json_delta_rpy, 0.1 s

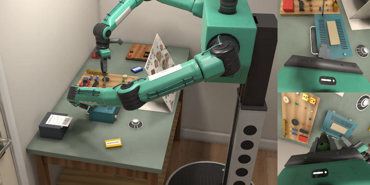R 640 -120 220, 0 0 -100, -44 90 0, 33. L 672 23 81, -26 -66 -70, -93 37 -1, 0. Base. Camera 278 1639 1245, 8 -83 -55, -100 -10 0

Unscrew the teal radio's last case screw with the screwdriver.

{"right": {"rotation": {"roll": 0.0, "pitch": 0.0, "yaw": 12.3}, "grip": 0.21}}
